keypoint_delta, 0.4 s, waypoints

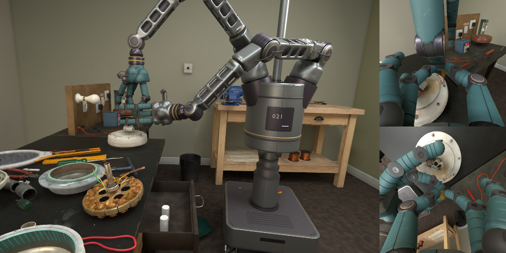R -289 169 1234, -1 100 1, -82 -1 57, 8, tips 0 -21 231, 37 123 232, 0 16 234, -37 124 232. L -273 201 1228, -85 15 50, 52 8 85, 8, tips 0 20 232, 37 -124 232, 0 -17 232, -37 -124 232. Camera 496, 1 21 98, 100 -4 0

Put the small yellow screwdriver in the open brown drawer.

R500501501495499508506500494t500517493i500500500m500471486r500499501 L504501512483500472495501484t500477488i500501500m500517495r500501501
